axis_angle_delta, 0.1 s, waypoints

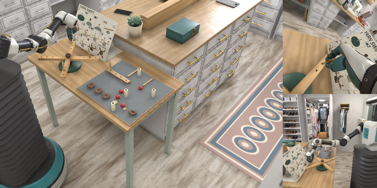R 670 -46 942, 0 1 -100, 70 71 1, 4, tips 15 35 125, 24 52 126, 6 55 126, -10 42 58, -22 41 53. Base. Camera -706 -1302 2088, 65 32 -69, 46 -89 2

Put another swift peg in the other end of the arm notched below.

position: -0.1 0.1 -0.5; rotation: 0.02 -0.06 -1.00 0.8; gripper: 0.0; thumb: 0.1 0.8 -0.3; index: -0.1 -0.4 -0.1; middle: 0.0 -0.4 -0.2; ring: 0.0 0.0 0.0; little: 0.0 0.0 0.0
base: 0.0 0.0 0.0
